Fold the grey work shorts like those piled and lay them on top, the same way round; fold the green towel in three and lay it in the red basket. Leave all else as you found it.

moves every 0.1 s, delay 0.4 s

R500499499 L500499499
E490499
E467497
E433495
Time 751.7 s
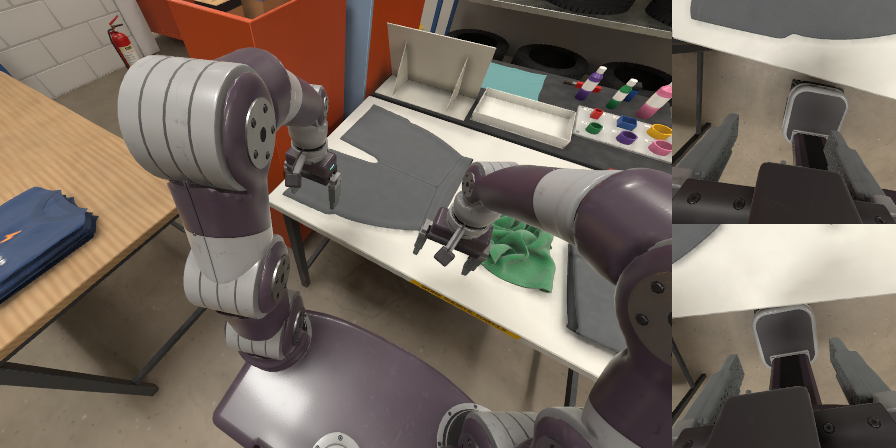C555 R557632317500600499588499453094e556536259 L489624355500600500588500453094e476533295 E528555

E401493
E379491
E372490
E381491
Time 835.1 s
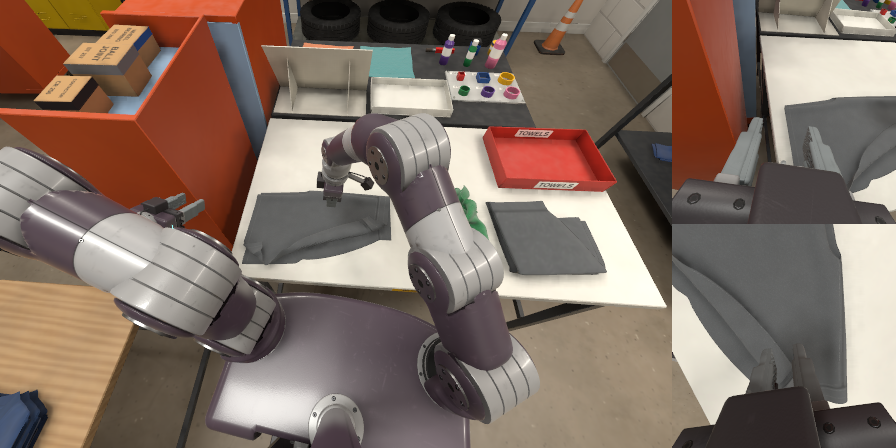C561 R498672365493599509510492599020e525567311 L410645349530550581594499466046e426556285 E512560

hold
hold
hold
hold
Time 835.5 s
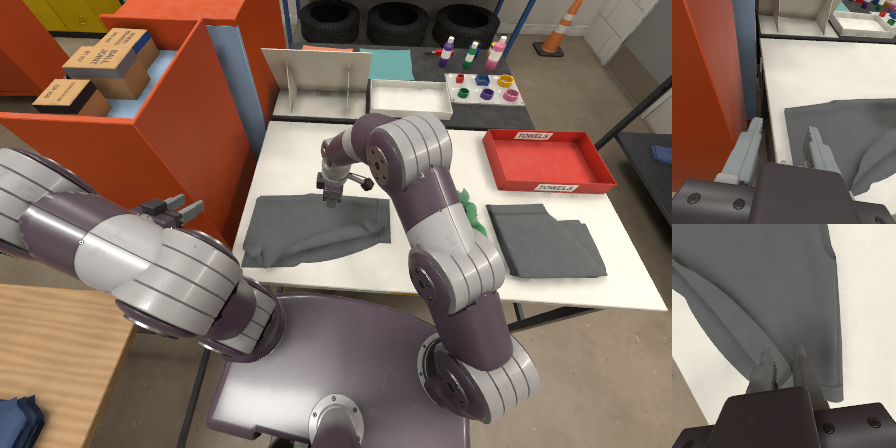C560 R498670367493599510510491599020e525567316 L410644350530549582594500466046e426556289 E512560

R502500498500503500504 L504500497498498501500
R503502500499506500508 L507503498495496502496
R505504502499509500500 L510505498493495503500
R505504502499510500505 L511506497491494504494
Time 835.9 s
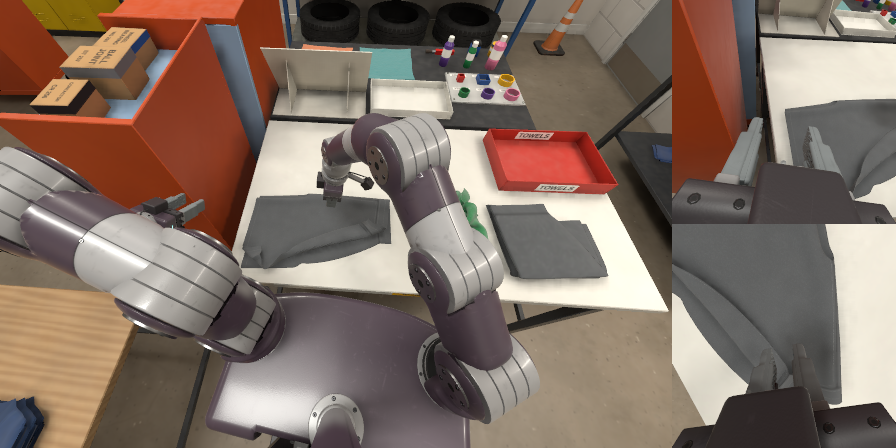C560 R498671366493599509510491599020e525567314 L410644350530550581594499466046e426556287 E512560

R505504501499511500500e500504502 L513508497490494504500e515488502
R505504500499512500506 L513509496490493504496e514488504
R505505500499513500500e500503502 L513510496490493505500e514488505
R506505501499513500506 L515511496489492505495e517491505
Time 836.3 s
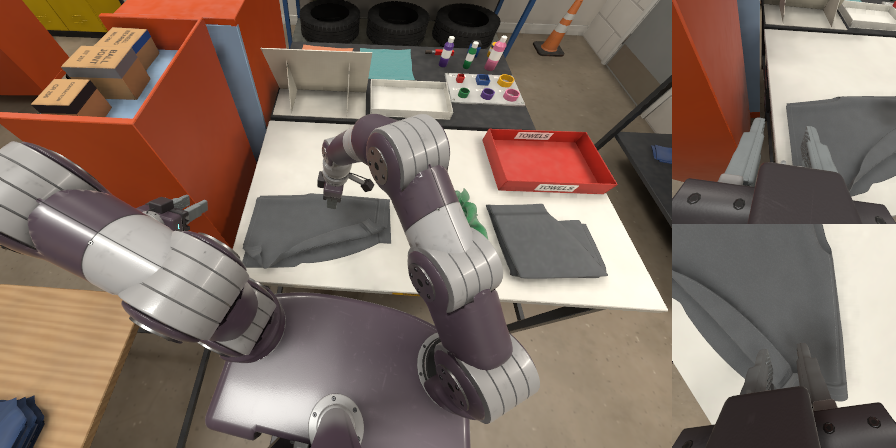C560 R500672367494599509520493598034e525568315 L413646349523557579596500471038e432552287 E512560

R506505502499513500500e501504502 L516512496488492505500e517492505
R506505502499514500507 L516512496488491505496e518494505
R506506502499515500500 L516514496487491505500e518497506
R507506502498516500506 L517516495487491505495e518500507
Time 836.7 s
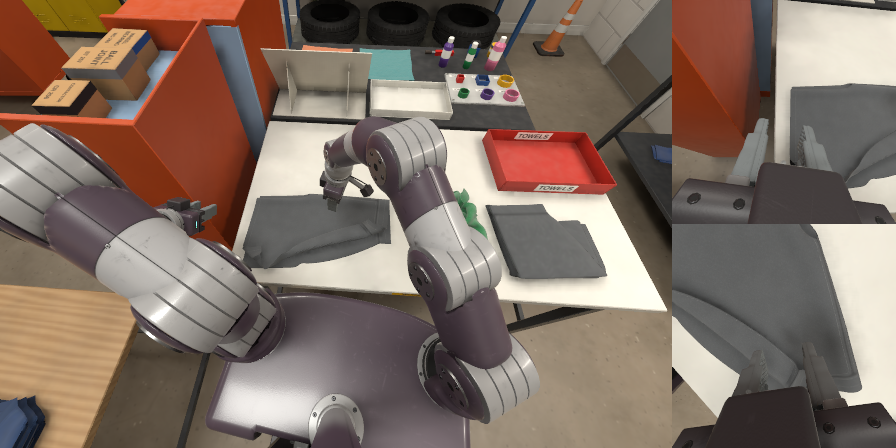C560 R502675368495600508538494592046e525570317 L418651348511570571598503481029e439548289 E512560

R507506501498516500500e501506503 L517516496487491505500e519505504
R506506501499515500507e500504502 L517515496487491505496e520510501
R506505501499513500500 L517514496489492502500e514509504
R506505501499512500500e501505502 L519513496491493498500e503501519
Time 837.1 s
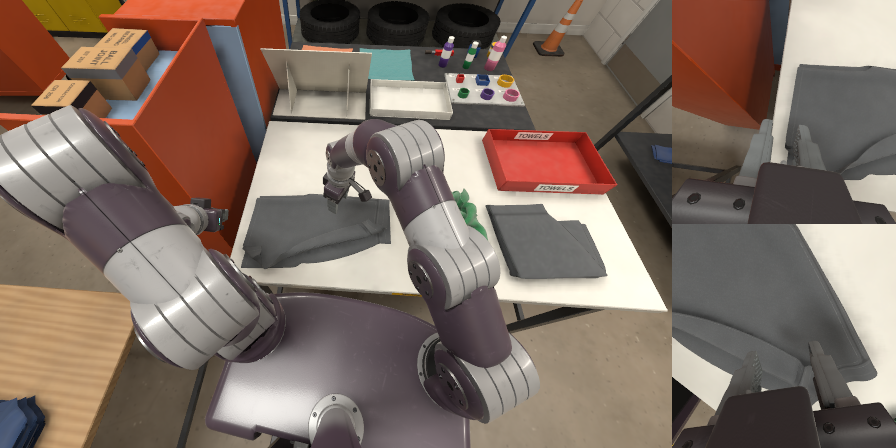C560 R504677369497600507557496582059e525573318 L425658347497582557599509493020e446547291 E512560

R505504501499511500506e501504502 L517513497491493496496e495494538
R504505502499512500500 L516517498490491495500
R505506502499514500506 L518520498490490494497
R506505502499514500500 L519519497490490494500
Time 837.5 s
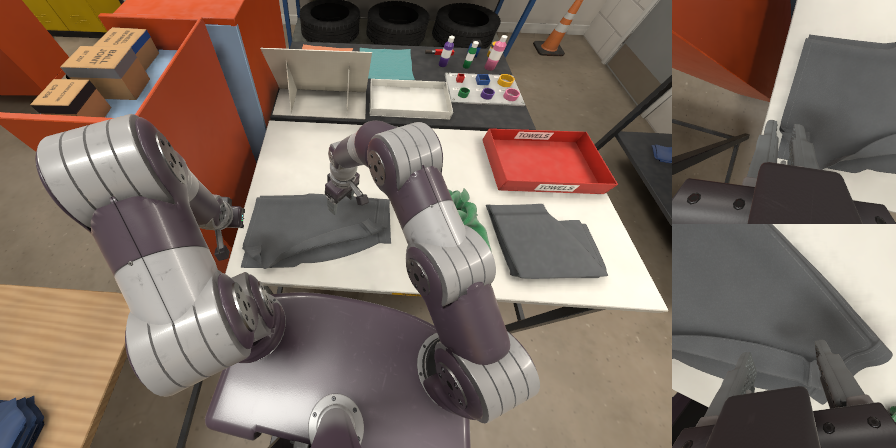C560 R506680370499600505573498568065e526575320 L431664346486591540599514503016e452549294 E512560

R507505501499513500505 L519519497491491494500
R506505500499513500500 L518519497491491494500
R505504500499512500504 L517518498492492494497
R504504501499511500500 L515517499492492494500
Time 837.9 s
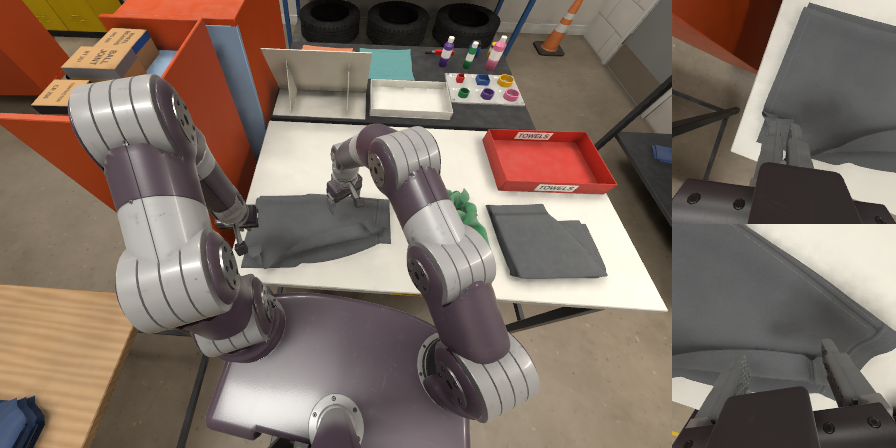C560 R508683371500600503585498553077e527578321 L438672344488596524599508515009e451550312 E512560

R504503501499510501504 L514516499493493495495
R504503500499509501500 L512514499494494496500
R504502499499507500500 L510510499496495496500
L505505499498498498500
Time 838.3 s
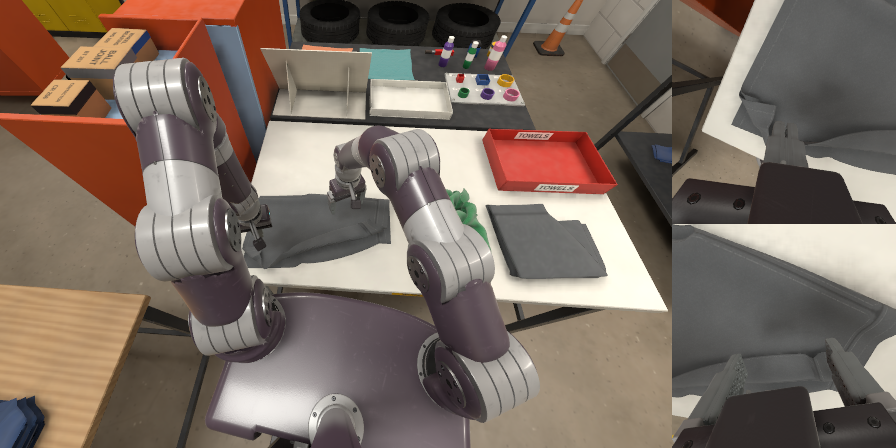C560 R510685372501600502593499536086e527581322 L445681343494599509596503526002e451555326 E512560

R501499499
L501499499500500500500
L501499499
hold
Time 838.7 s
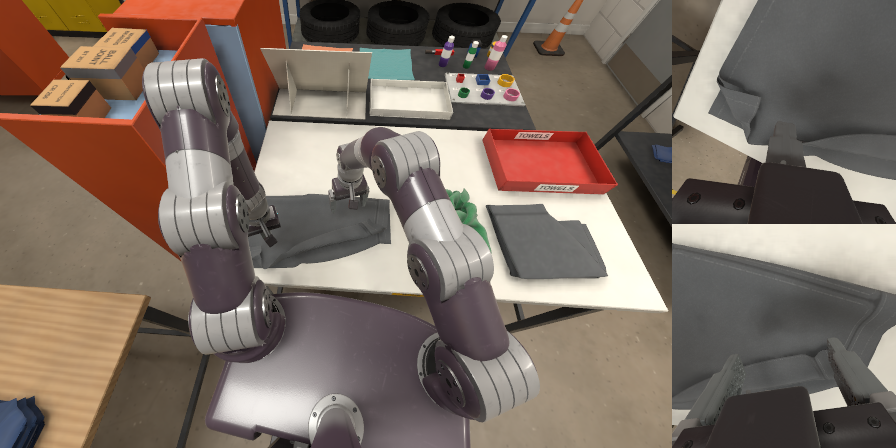C560 R512687372500600500597500525090e528582323 L450687343500600500594500534000e452560332 E512560

hold
R501504499 L500504499
R501510498 L500510498
R501514498 L500514498
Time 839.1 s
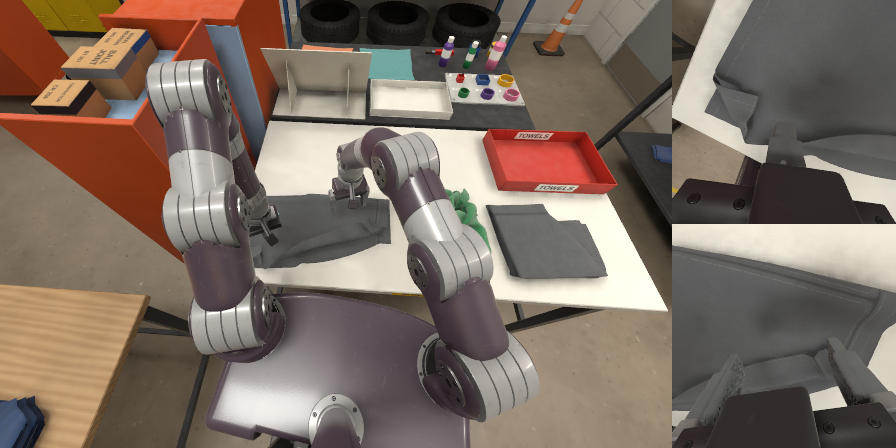C560 R512687372500600500597500525090e528582323 L450687343500600500594500534000e452559333 E512560

R501516498 L500516497
R501518498 L500518497
R501519498 L500518497
R501519498 L500518497
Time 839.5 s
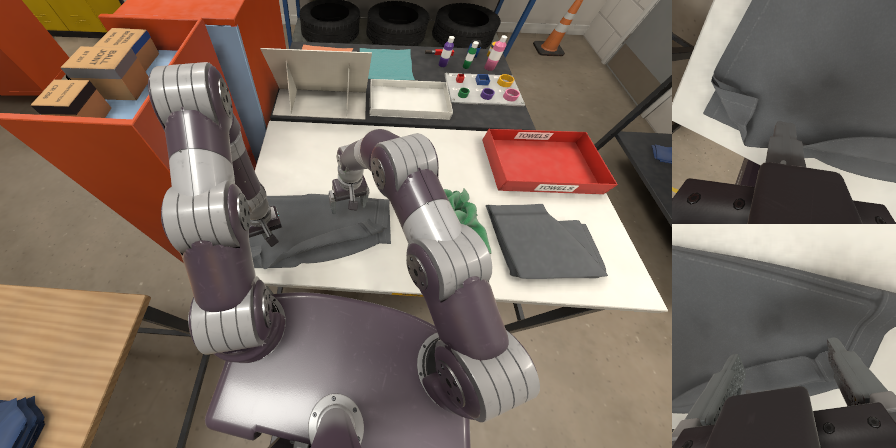C560 R512690372500600500597500525090e528585324 L450690343500600500594500534000e451563333 E512560

R501517498 L499517497
R501514498 L499514498
R501512498 L500511498
R501506498501501501500 L501506498
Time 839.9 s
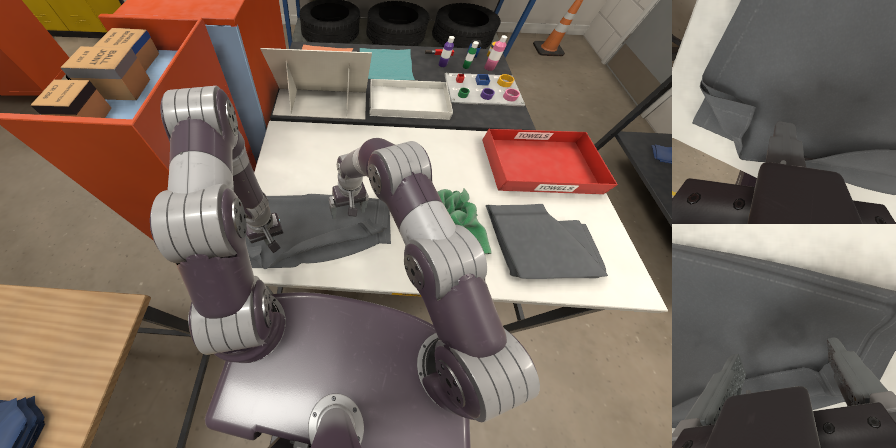C560 R512698372500600500597500525090e527591326 L449698342500600500594500534000e451572333 E512560

R501501499
R501500499500500500500
hold
hold
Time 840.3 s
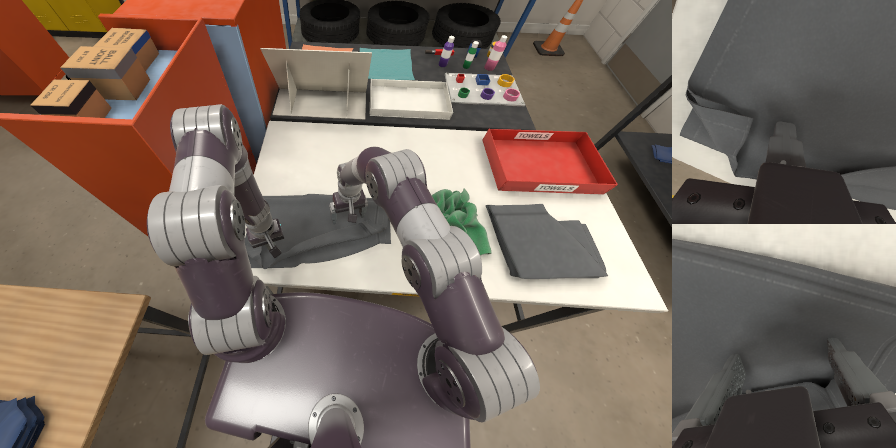C560 R512704371500600500597500525090e527595326 L449704342500600500594500534000e451577332 E512560

R501498499 L501501498
R501497498 L501503499
R503497494
R505498489
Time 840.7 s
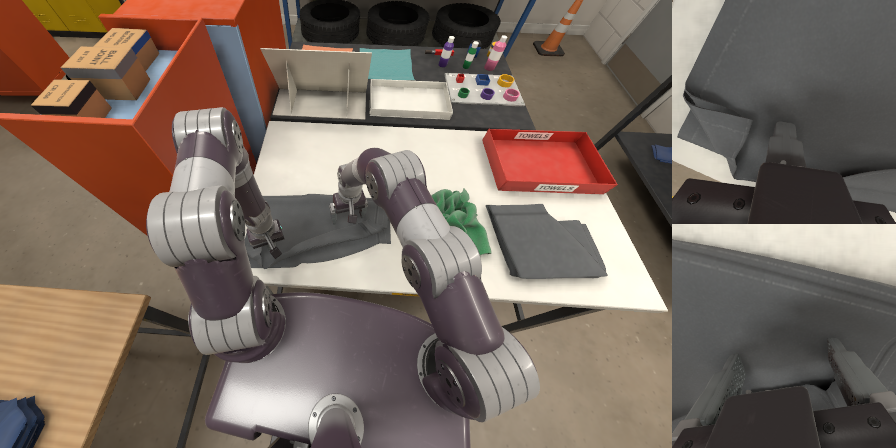C560 R512704371500600500597500524090e527595327 L449704342500600500594500534000e451577332 E512560

R506499486
R506499486
R506499487
R506500487
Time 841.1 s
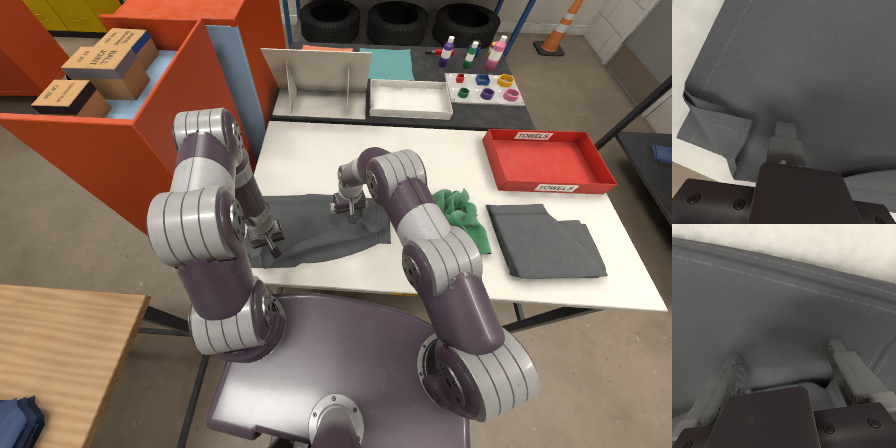C560 R513703370500600500597500524090e527593326 L449705342500600500594500534000e451577333 E512560

R506500486
R506499486
R506499486
R506499487
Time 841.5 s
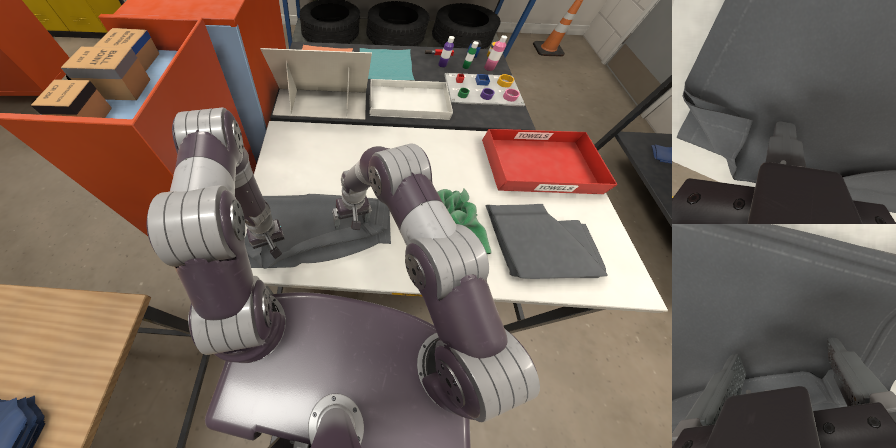C560 R515704364500600500597500524090e528589325 L449705342500600500594500534000e451577333 E512560

R506499487
R505500487
R503499492
hold
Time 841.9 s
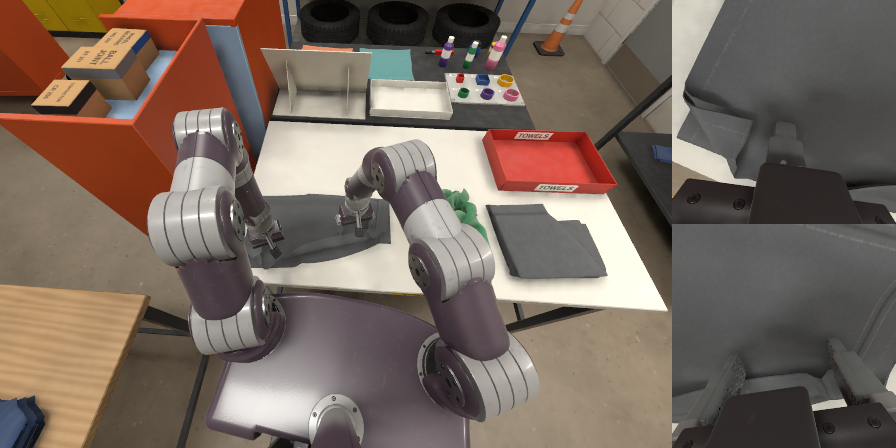C560 R517703359500600500597500524090e529586324 L449705342500600500594500534000e451577333 E512560

hold
hold
hold
hold
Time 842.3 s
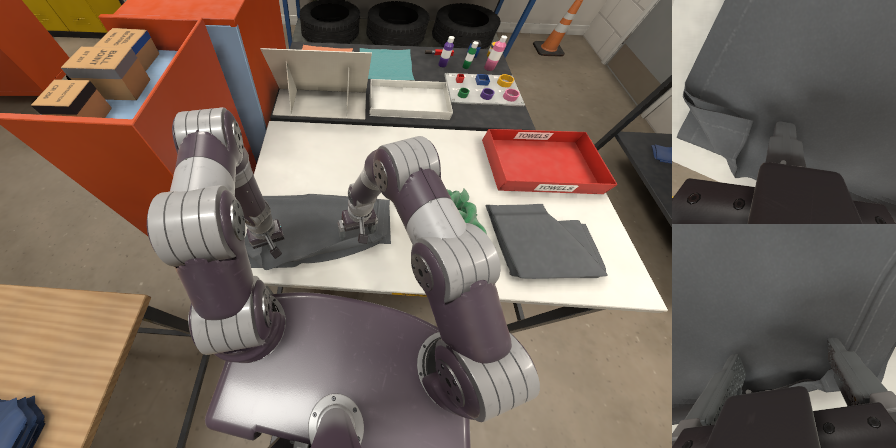C560 R519703355500600500597500524090e529584324 L449705342500600500594500534000e451577333 E512560

hold
R502500495 L500499498
R504500491 L500497498
R505499490 L495497496
R506498490 L489497493
R505499489 L487498492
R505499489 L487499492
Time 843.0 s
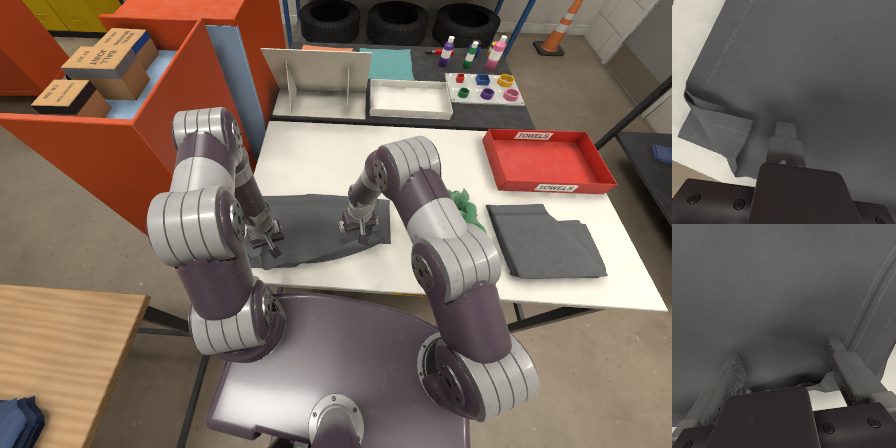C560 R519704353500600500597500524090e529583323 L449704342500600500594500534000e451577332 E512560

R505499490 L486499492
R506500490 L486499492
R505499490 L487499492
R505499490 L487499492
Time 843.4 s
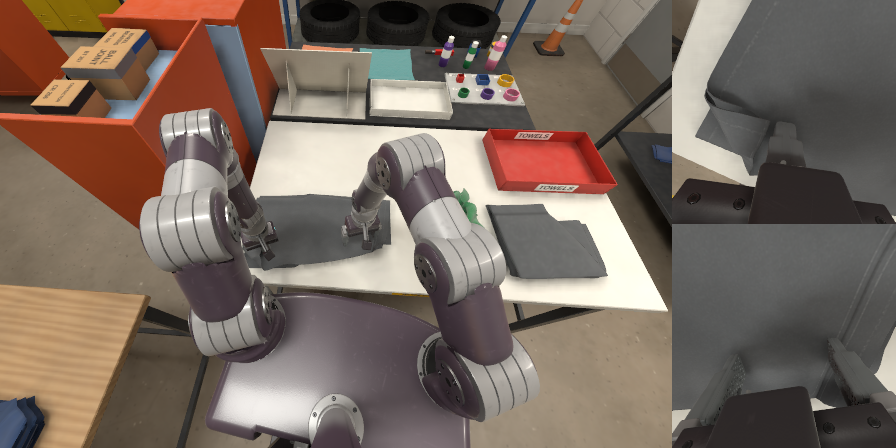C560 R521703349500600500597500524090e530581322 L444703339500600500594500534000e446576330 E512560

R505499490 L487499491
R505499490 L487499492
R505499490 L486499492
R506500490 L487500492
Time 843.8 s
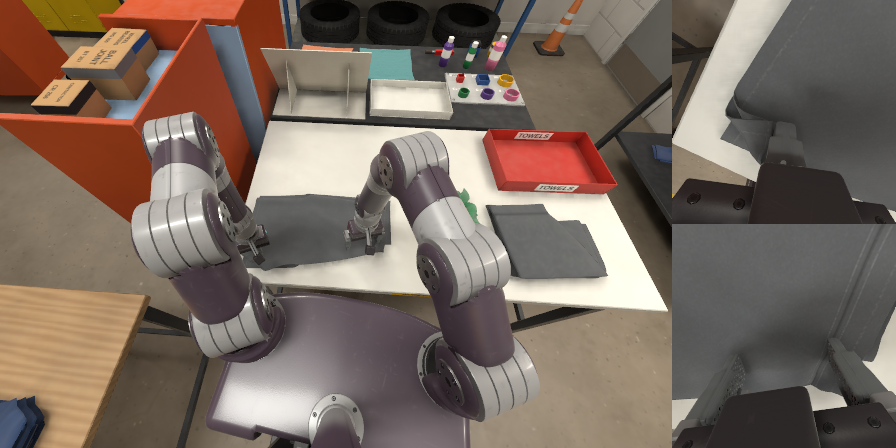C560 R523703345500600500597500524090e531580321 L438703336500600500594500534000e441576327 E512560

R506500490 L487500492
R505498490 L487499491
R504495491 L487499491
R504491491 L487499492
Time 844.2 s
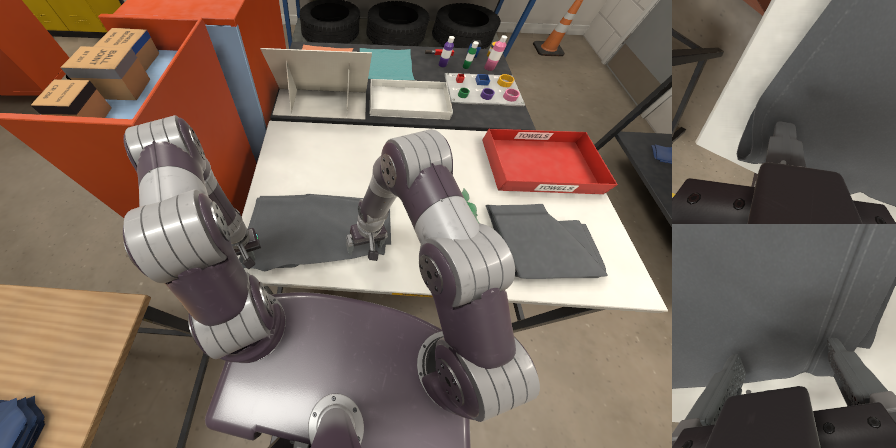C560 R525703341500600500597500524090e532579321 L432703334500600500594500534000e436576324 E512560

R503485493 L487499492
R502479495 L487497492
R501474497 L488487492
R500472498 L491476493
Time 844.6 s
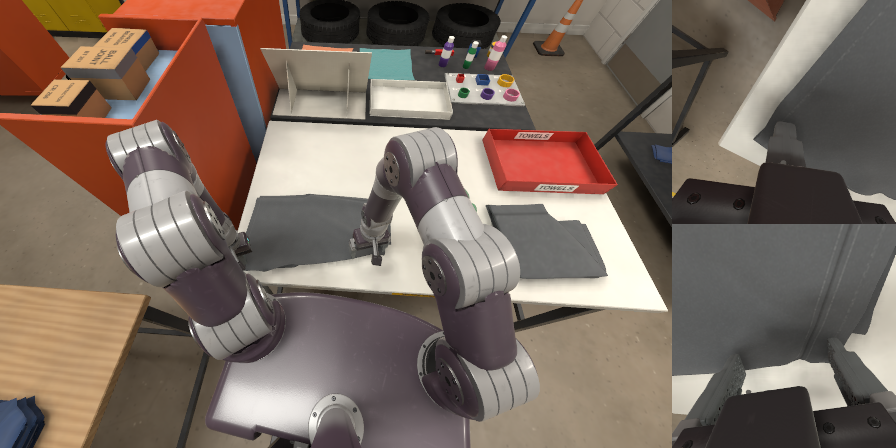C560 R527701338500600500597500524090e532576320 L426703331500600500594499534000e431576322 E512560

R500475499 L496468495
R501481499 L500468497
R501490499 L501480498
hold
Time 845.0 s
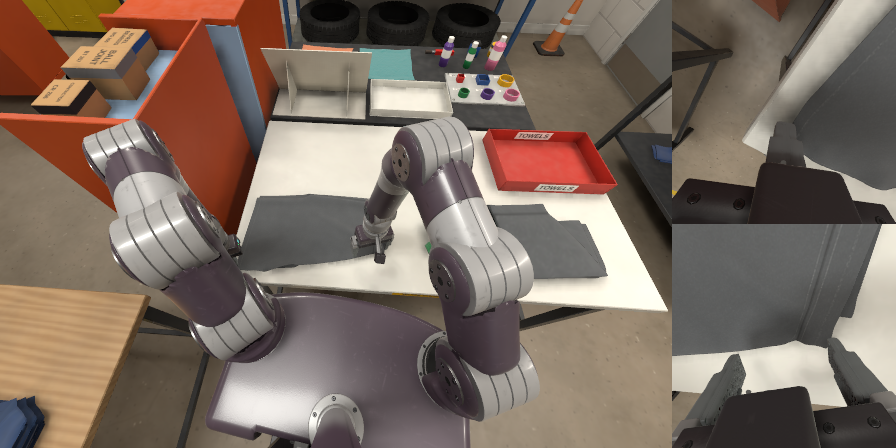C560 R527691337500600500597500524090e534567315 L421698328500600500594499534000e426571319 E512560

R500499500 L501499499
hold
hold
R505500511500502500493
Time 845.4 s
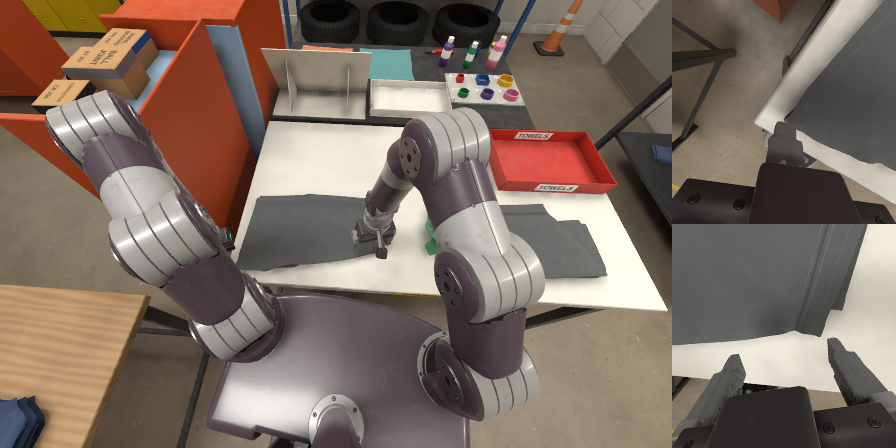C560 R527686337500600500597500524090e534563313 L420689328500600500594500534000e426562319 E512560

R508500524500505500482
R510502533500506500500 L501499500
R510504537500507500489
R511507538500508500500
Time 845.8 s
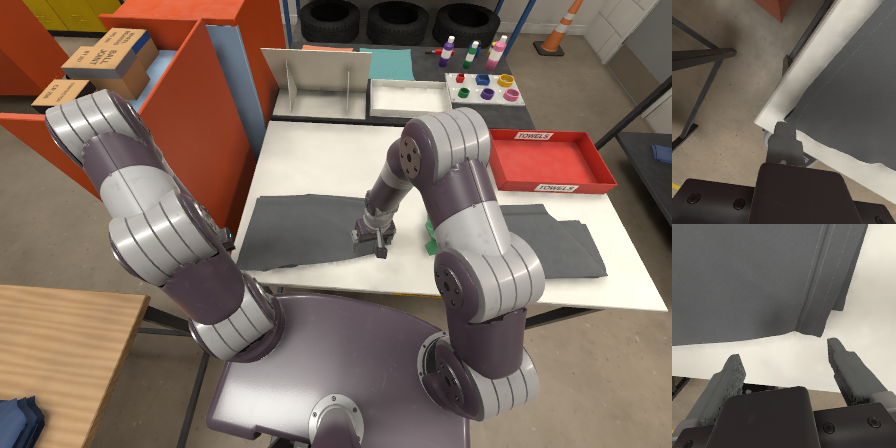C560 R528686339500600500597500523083e535564313 L420689328500600500594500534000e426562319 E512560

R511509538501508500489
R510512537501508500500
R509515535501508500494
R508521532501506500500
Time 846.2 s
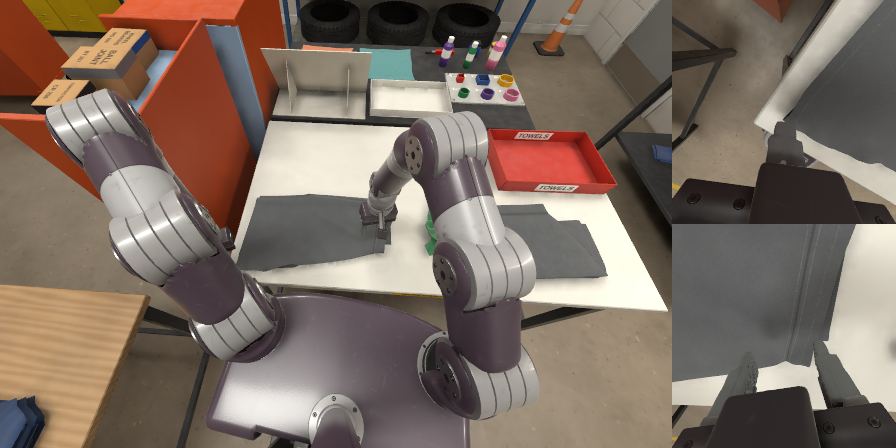C560 R532688354500600499599500513061e539570319 L420689328500600500594500534000e426562319 E512560

R507526527501504500500
R505527516
R502524506
R501514501
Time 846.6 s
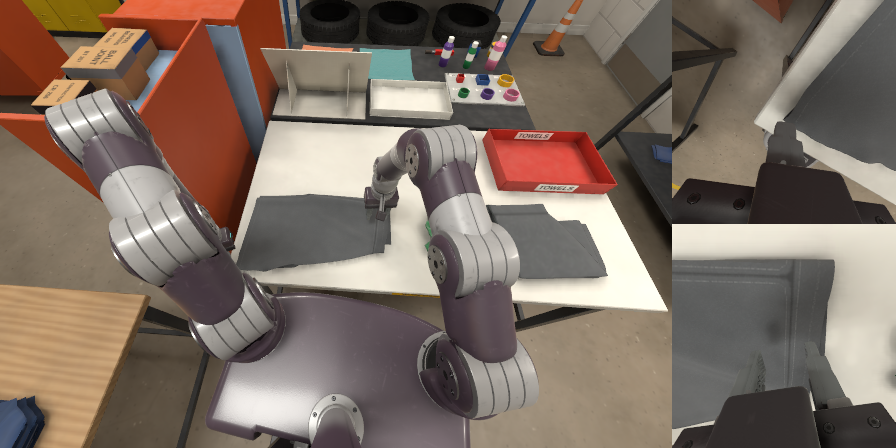C560 R536695369500600499600500502044e542583326 L420689328500600500594500534000e426562319 E512560

R500504499501500500497
hold
hold
hold
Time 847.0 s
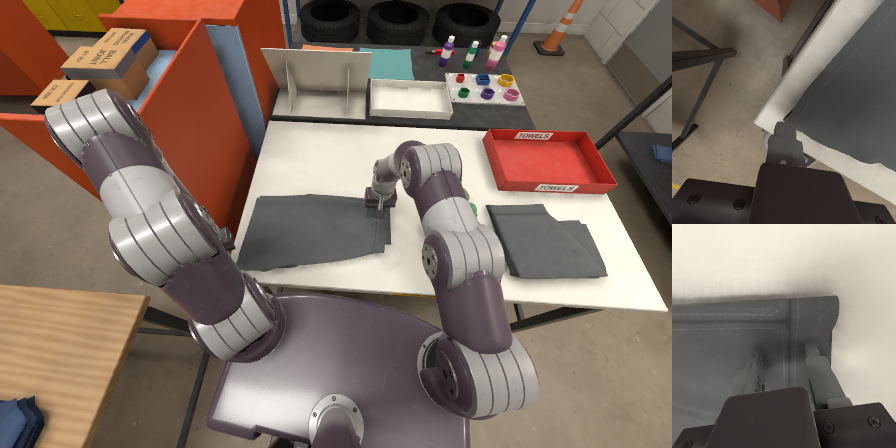C560 R537704374500600500600500500044e543593330 L420689328500600500594500534000e426562319 E512560

hold
R501503501
R503503504
R503503506
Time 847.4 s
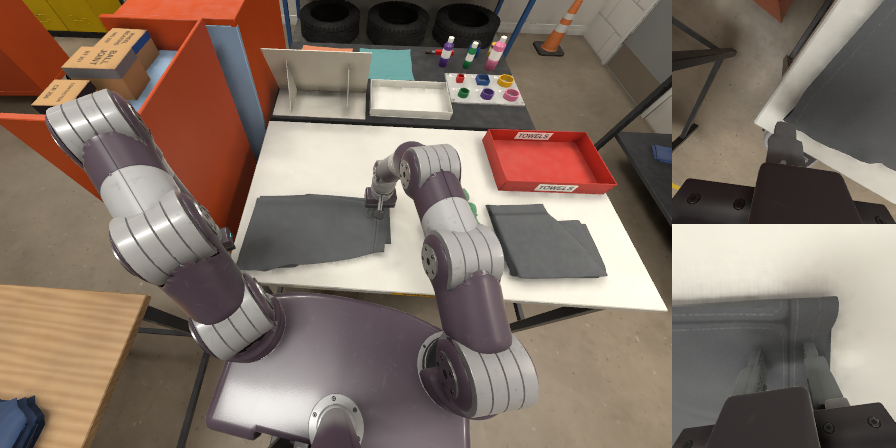C560 R537704374500600500600500500042e543593330 L420689328500600500594500534000e426562319 E512560

R503503506
R504503506
R504503505
R504502506
R504503506
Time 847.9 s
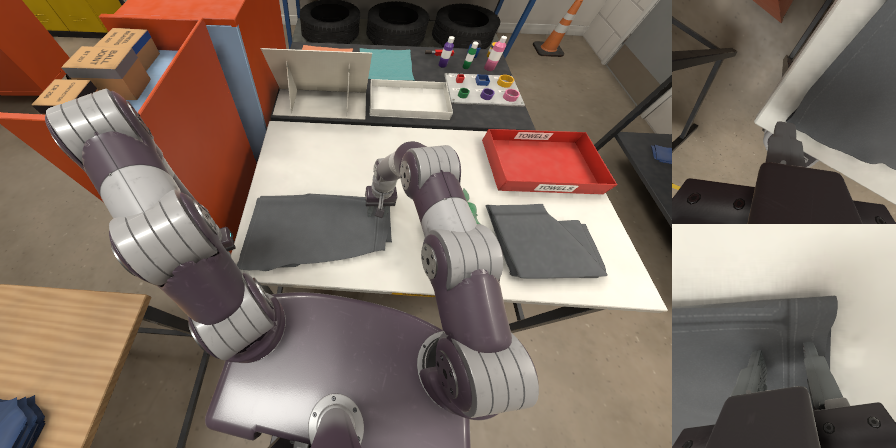C560 R538704377500600500600500500042e543595331 L420689328500600500594500534000e426562320 E512560

R503503506
R503502505
hold
hold
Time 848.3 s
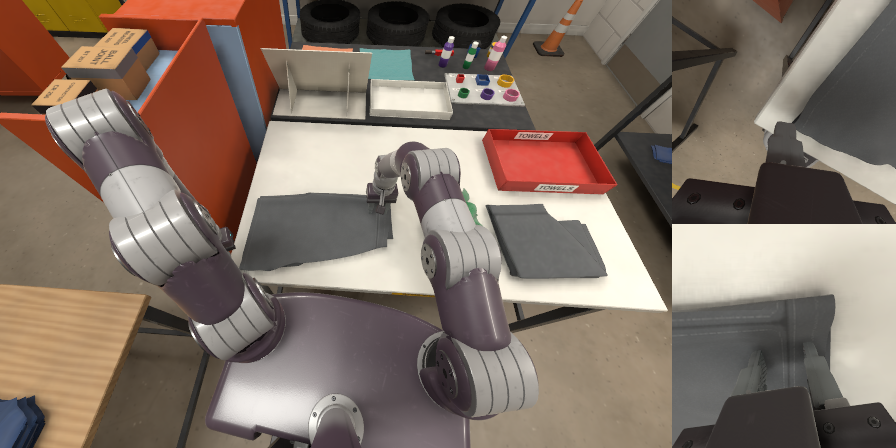C560 R539704380500600500600500500041e544597331 L420689328500600500594500534000e426562320 E512560

hold
hold
R501494499500500500506
R500484498500500500515
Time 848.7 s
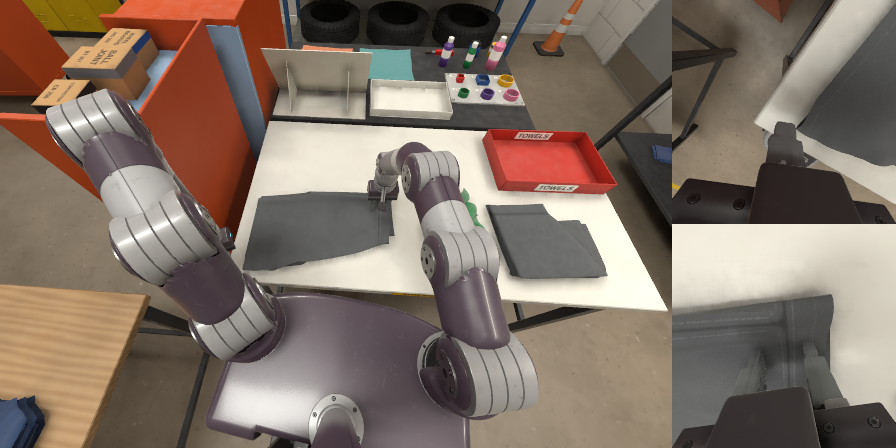C560 R540704381500600500600500500041e545599331 L420689328500600500594500534000e426562319 E512560

R497472495
R493463491501500500511
R489463487
R488469485
R492481490
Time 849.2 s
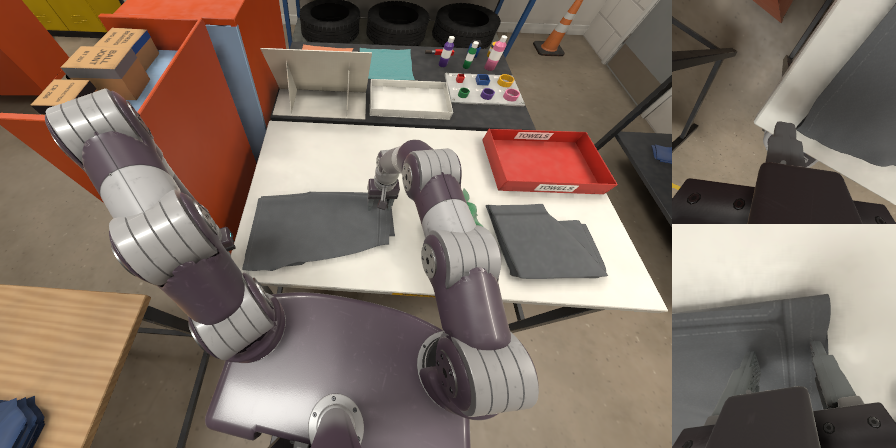C560 R539700381500600500600500500056e544593329 L420689327500600500594500534000e426562319 E512560

hold
hold
hold
B500501499
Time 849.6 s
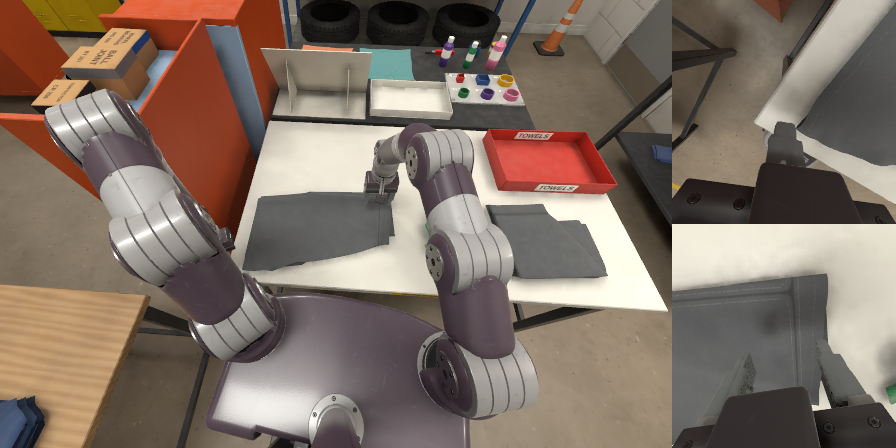C560 R535686377500600501600500500067e542580326 L420689328500600500594500534000e426562319 E512560

B498505491
B494514476
B490525459
R498499498500500500500 B487533446
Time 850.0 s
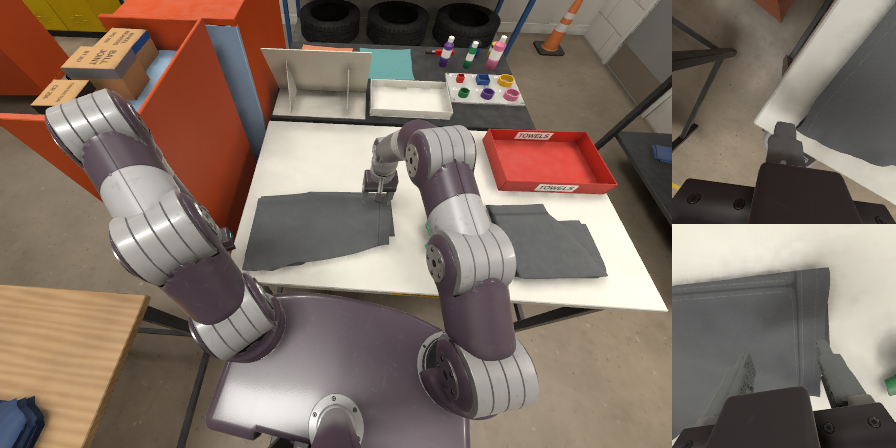C560 R534685376500600500600500500067e542580325 L420689327500600500594500534000e426562319 E512560

B485539436
R499499499 B484541432
B485541433
B487536440
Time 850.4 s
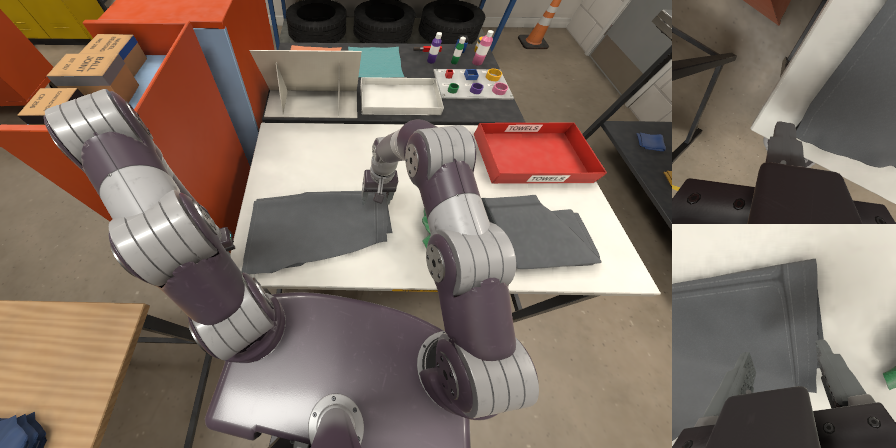C560 R534686376500600500600500500067e540580324 L419689327500600500594500534000e424562320 E512560

B489530451
B492520466
B496510482
hold
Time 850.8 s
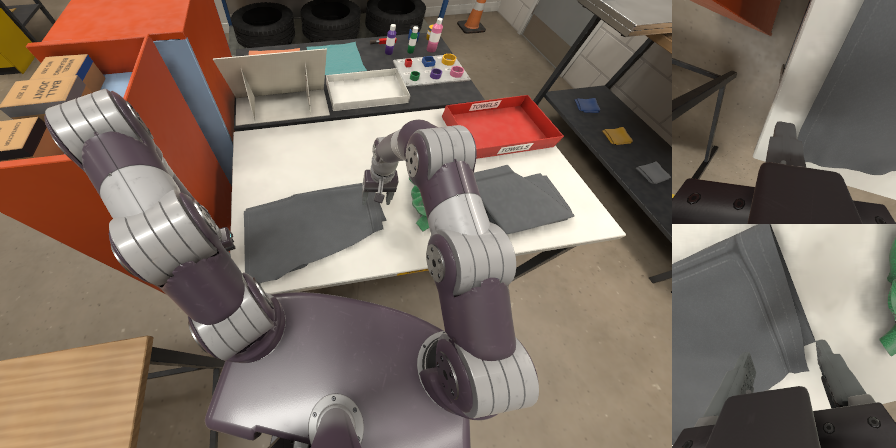C560 R535685376500600500600500500067e542580325 L420689328500600500594500534000e426562321 E512560

hold
hold
hold
hold
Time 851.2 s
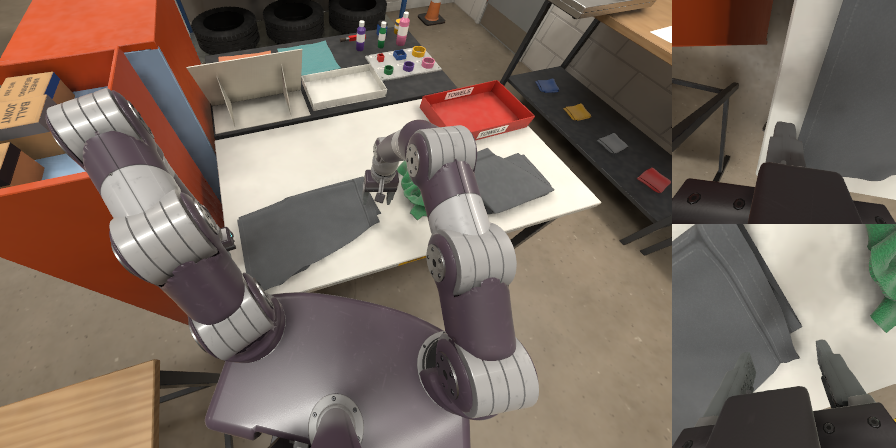C560 R535685376500600500600500500067e543580326 L421690328500600500594500534000e428562319 E512560

hold
hold
hold
hold
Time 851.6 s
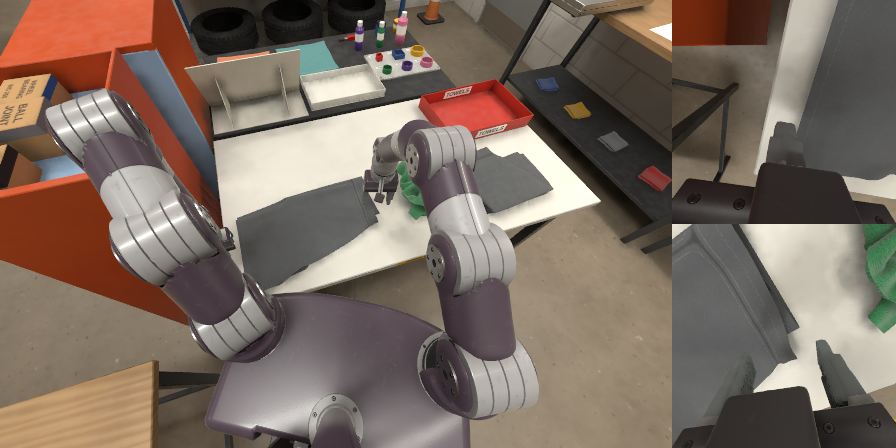C560 R534685376500600500600500500067e542580325 L420689328500600500594500534000e426562319 E512560

R493499493501499500500 L507499508500500500510
R486499487502497500500 L513498517500500500512
R482500484502496500500 L517498522
R481500483501496501500 L517498523500500500509
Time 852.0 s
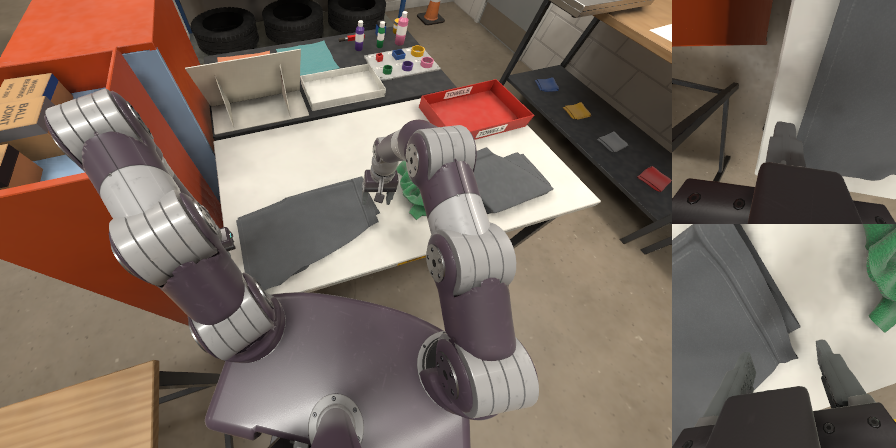C560 R534685376500600500600500500067e542580325 L420689328500600500594500534000e426562319 E512560

R482500483501497501500 L516498522
R484499485502497501500 L515497520
R485499486502497501500 L513497519
R485499486501497500500 L513497519499501501509
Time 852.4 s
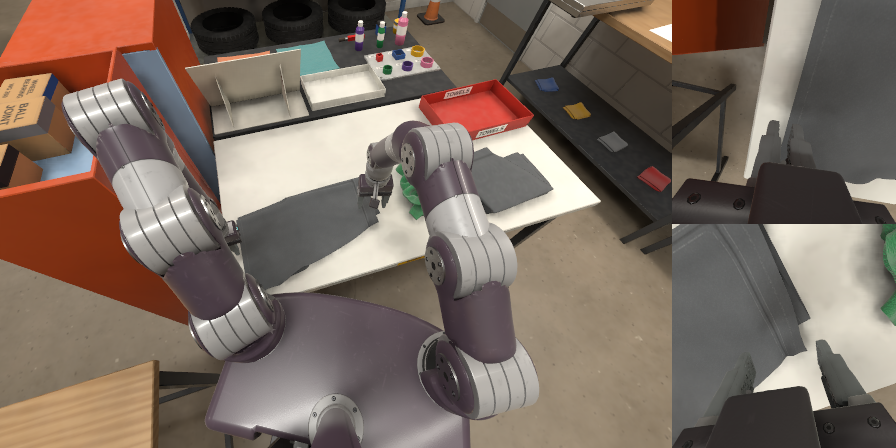C560 R528686371500600503600500504067e537576323 L426689335500600500594500534021e431562327 E512560

R479500482501496500500 L517497526
R473500478502495501500 L523496534500500501510
R469500474503494501500 L528497538
R468499473503494501500 L529497539501500499509
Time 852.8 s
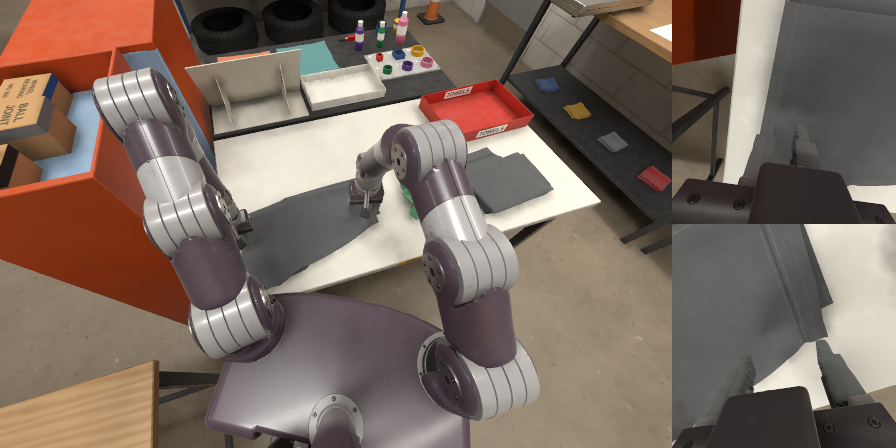C560 R521686365499600505600500509067e533573320 L432689344501600501594499534030e437562332 E512560

R468500472503494501500 L528496539
R468500473503494501503 L528497539500500499508
R469500474503494501500 L527497538
R471500475503494501500 L526497537501500500508
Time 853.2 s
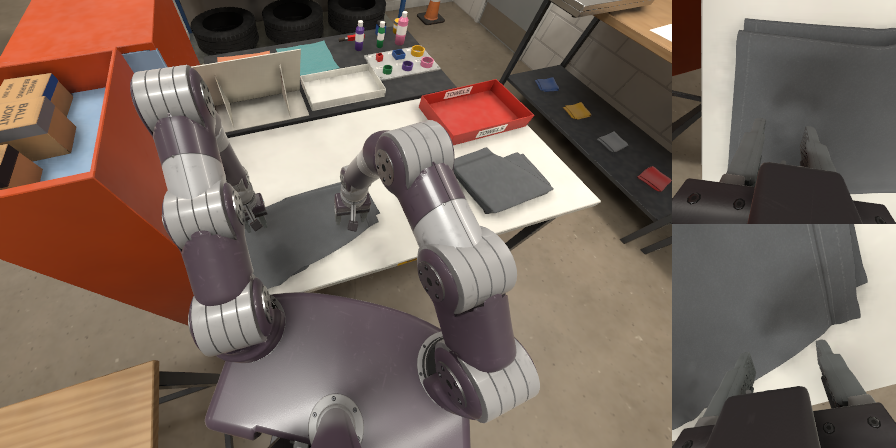C560 R509686356498600509599500516067e524570314 L442688358499600500594501534049e448564337 E512560

R473499477502494501500 L524497533
R475500478502495501500 L522497530501500500505
R478500481502496501500 L520497527
R482500483501497501500 L517498523
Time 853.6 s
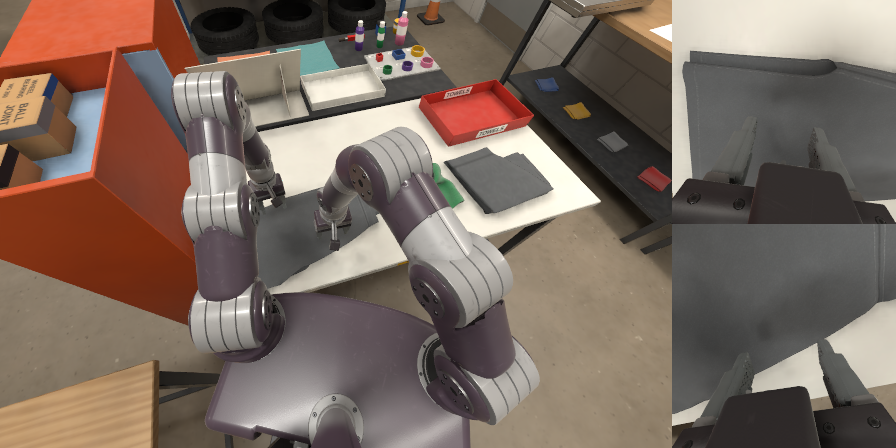C560 R495686345497599513597500525070e515568307 L453687375500600499594500533065e457569341 E512560

R489499489501498501500 L511499513
L504499504
hold
R501500499
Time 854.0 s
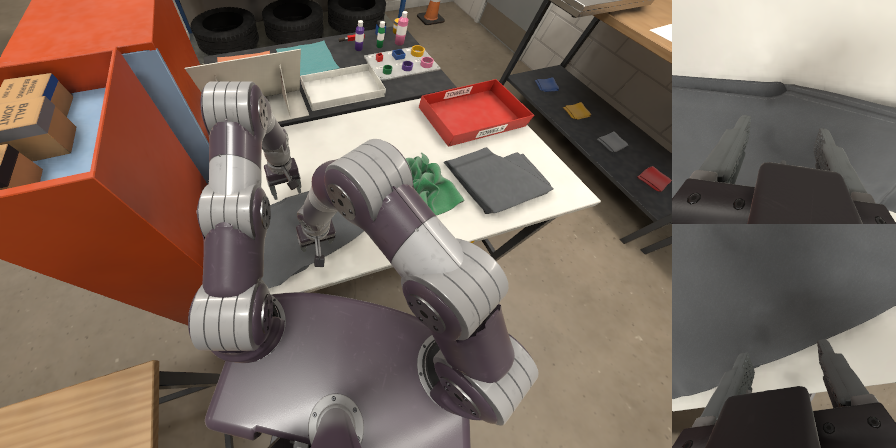C560 R485687337495599516595500532070e509568301 L462687388499600499594501533070e462575344 E512560

hold
hold
hold
L500499499
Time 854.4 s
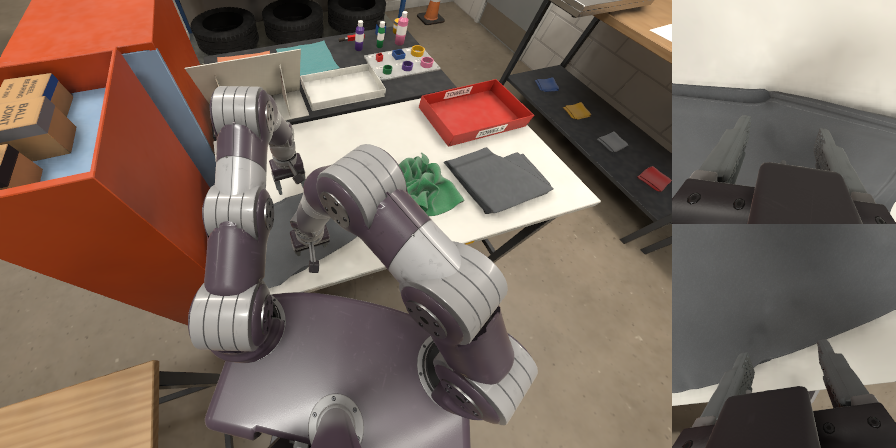C560 R483686335494598517594500533070e509568301 L464687391500600500594500533070e463576345 E512560

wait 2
R500504499 L500504498
R500510500 L500509498
R500515501 L500514498
R499517502 L500517498
R499518502 L499518499
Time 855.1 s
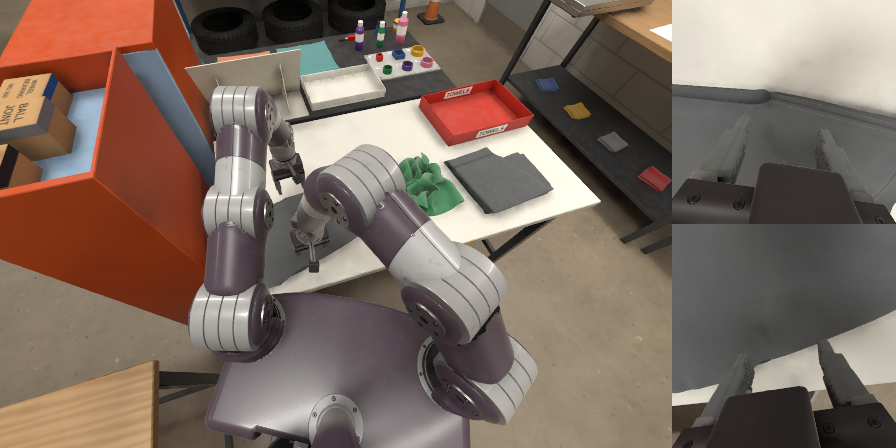C560 R483687335494598517594500533070e508569301 L464687391500600500594500533070e462576345 E512560

R499519502 L499519498
R499518502 L500518498
R499517502 L500517498
R499515501500499500500 L500515498
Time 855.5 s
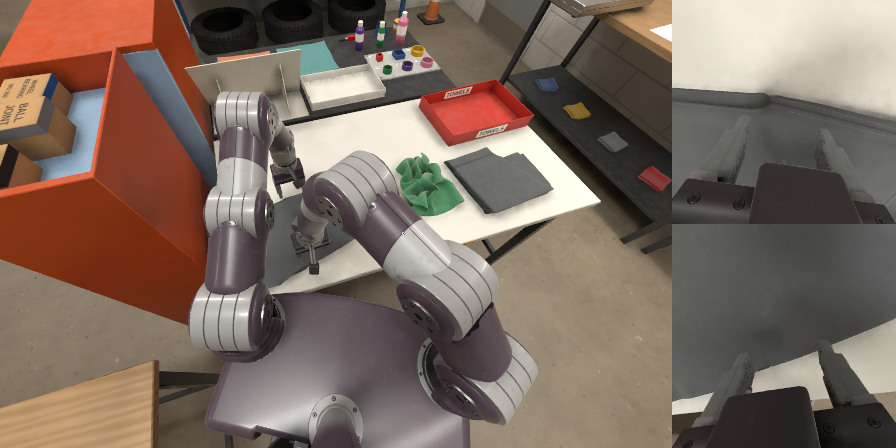C560 R482694336494598516594500533070e506575303 L463694390500600500594500533070e462582347 E512560

R499512501 L500512499
R500506500 L500506499
R501502499500500500497
hold
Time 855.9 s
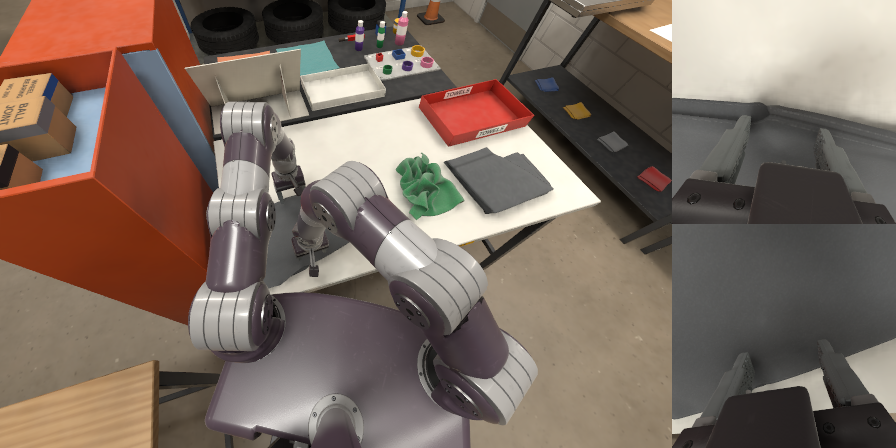C560 R482702337494599516594500533070e505583306 L463702390500600500594500533070e462588349 E512560

hold
hold
hold
hold
